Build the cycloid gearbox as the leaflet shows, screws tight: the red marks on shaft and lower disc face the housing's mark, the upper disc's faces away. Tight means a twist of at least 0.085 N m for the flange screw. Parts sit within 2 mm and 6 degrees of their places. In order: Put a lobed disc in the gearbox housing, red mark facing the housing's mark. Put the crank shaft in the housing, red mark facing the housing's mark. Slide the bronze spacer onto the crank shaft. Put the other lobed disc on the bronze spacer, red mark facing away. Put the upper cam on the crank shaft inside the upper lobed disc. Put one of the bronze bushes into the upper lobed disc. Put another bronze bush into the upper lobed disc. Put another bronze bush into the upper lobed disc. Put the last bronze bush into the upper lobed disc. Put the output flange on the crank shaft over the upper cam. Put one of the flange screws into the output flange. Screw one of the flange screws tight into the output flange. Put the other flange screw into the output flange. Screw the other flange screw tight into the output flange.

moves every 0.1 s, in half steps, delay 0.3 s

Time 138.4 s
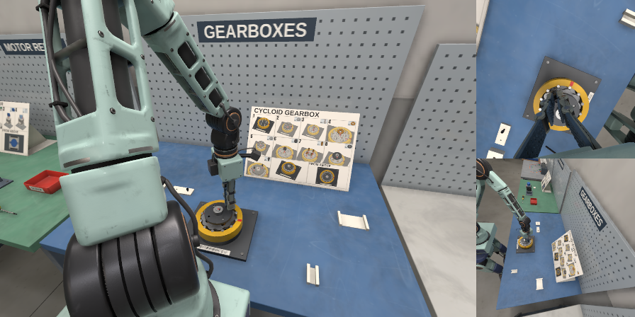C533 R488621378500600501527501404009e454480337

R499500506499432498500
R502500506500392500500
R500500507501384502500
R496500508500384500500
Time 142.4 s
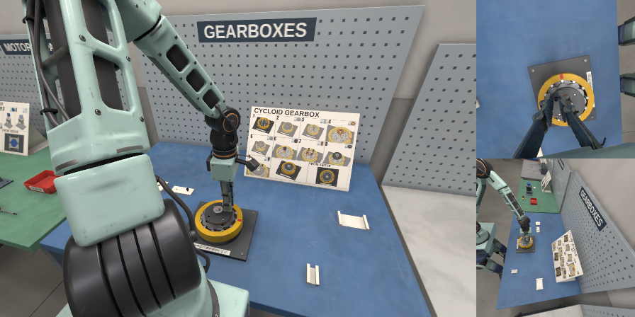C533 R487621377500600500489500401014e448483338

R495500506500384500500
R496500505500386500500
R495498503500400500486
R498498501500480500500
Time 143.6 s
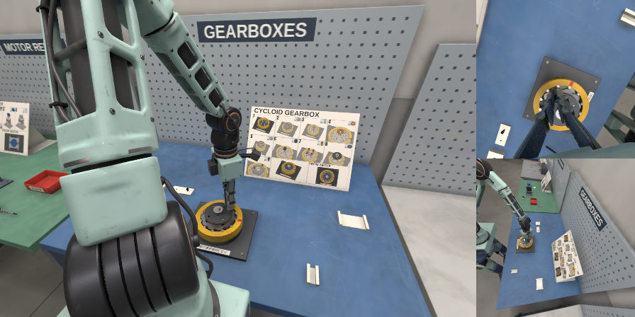C533 R487621378500600501526501403009e454481337

R499500506500432500500
R499500508500390500500
R496500508500380500500
R495500506500382500500
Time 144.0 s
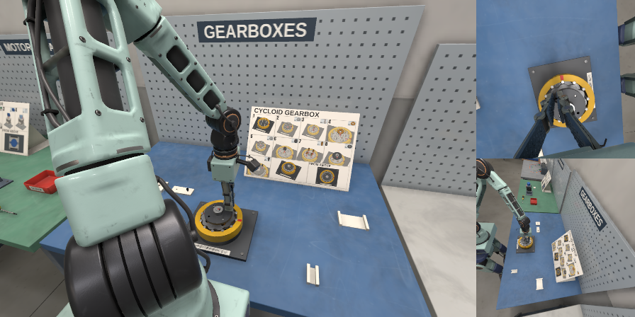C533 R487621377500600500487500401009e448483338

R495500506501382502500
R496500505501384502500e532492497
R495500503500402500486
R498500501500482500500
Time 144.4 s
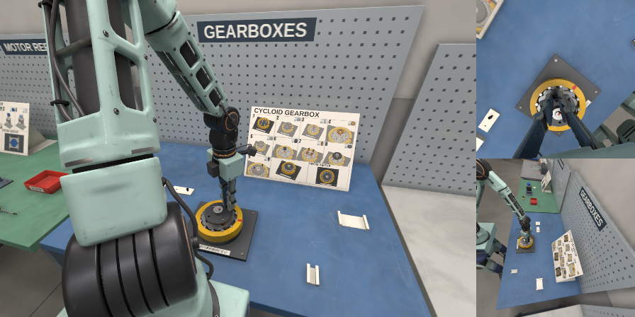C533 R487621379500600500569500427014e456480336

R504500499500568500500
R505500497500608500500
R504500495500618500500
R504500495500618500500
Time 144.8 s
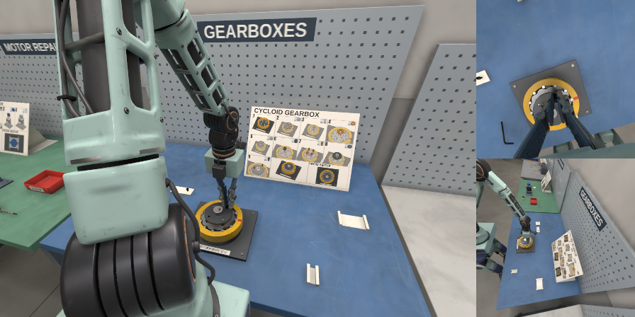C533 R486621379500600501591501458009e461479336

R503500493499616498500
R500500493499616498500
R498500494500600500510
R500500500500518500506e487506502
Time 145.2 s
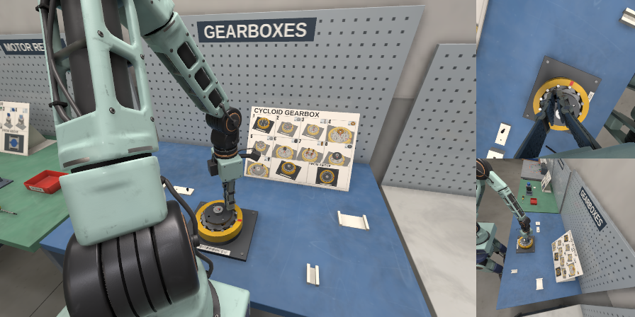C533 R487621378499600501526501403008e454481337

R501500504500432500500
R500500507500392500500
R499500506500382500500
R496500505499384498500
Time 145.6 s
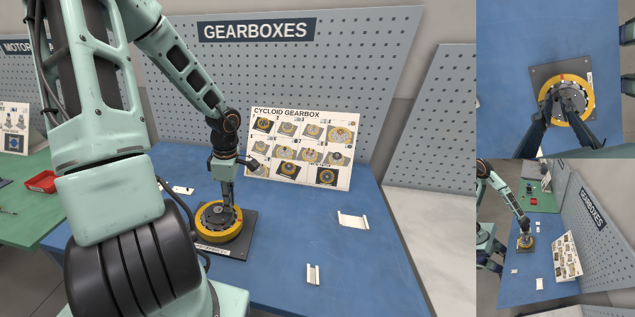C533 R487621377500600501481501402018e448483338

R495500506500386500500
R495500506500384500500
R495498503500394500500e527494496
R497498502500432500500
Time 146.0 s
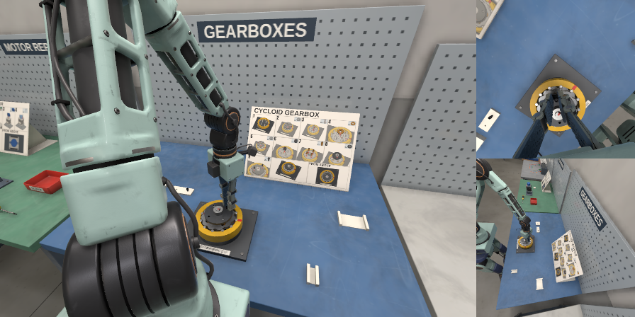C533 R487621379500600500569500427014e456480336

R498500501500474500500
hold
hold
R503500498500550500486
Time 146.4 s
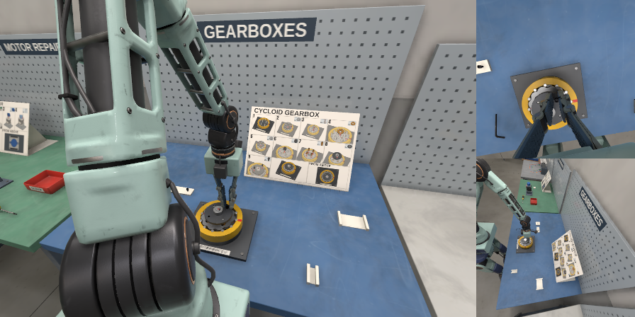C533 R486621379500600501598500481014e462478335

R505500497500598500500
R504502495500616500500
R505502494500618500500
R503502493500616500500e459514507
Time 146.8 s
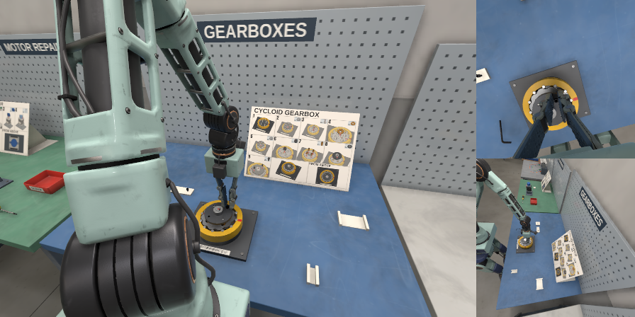C533 R486621379500600501591500459010e461479336

R503502493500616500500
R500502493500616500500
R498500494499602498510
R499500498499518498506
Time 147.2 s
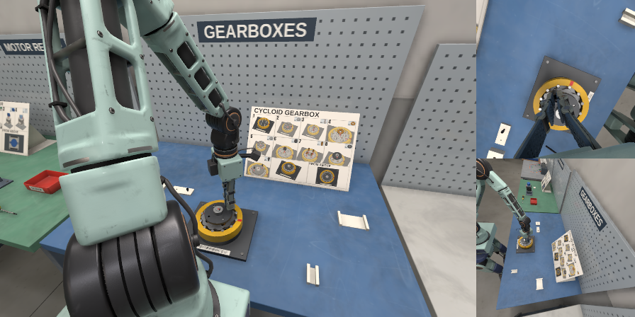C533 R487621378499600501536501407008e454481337

R499502506500432500500
R503502508500392500500e536490499
R500500507500384500500e532490497
R495498506500384500500
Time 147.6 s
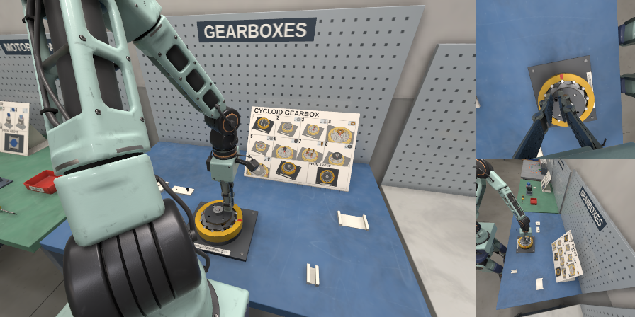C533 R487621377500600501489501401014e448482338

R495498506500382500500
R495500503500384500500
R495500503500400500486
R498500501500482500500
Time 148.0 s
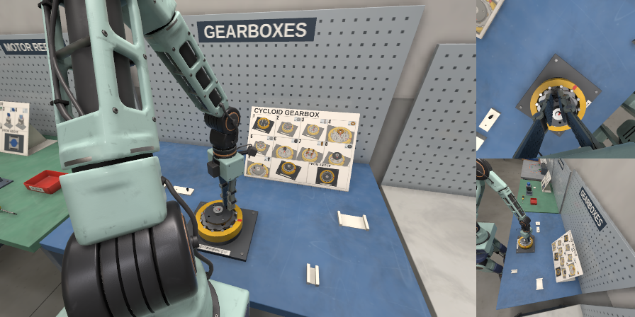C533 R487621379500600501568501427014e456480337

R503500498500566500500
R505500497500608500500
R505500494500616500500e459512507
R503500493500618500500
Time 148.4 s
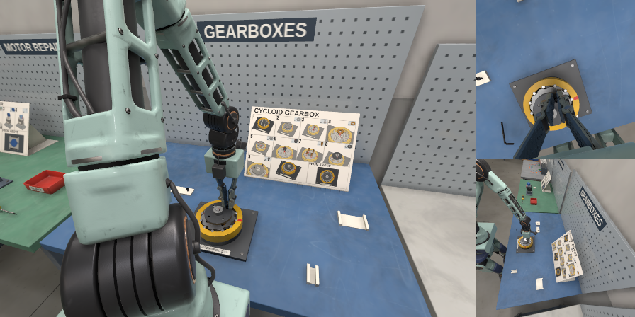C533 R486621379500600501590500457009e461479336

R503500493500616500500
R500500493497614500500
R498500494497600500510
R499500498500520500505
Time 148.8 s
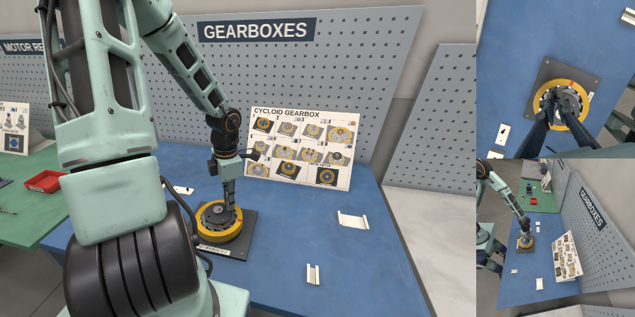C533 R487621378500600501526501403009e454481337

R501500504500432500500
R503500508500390500500e534488496
R499500508500384500500
R496500505500382500500
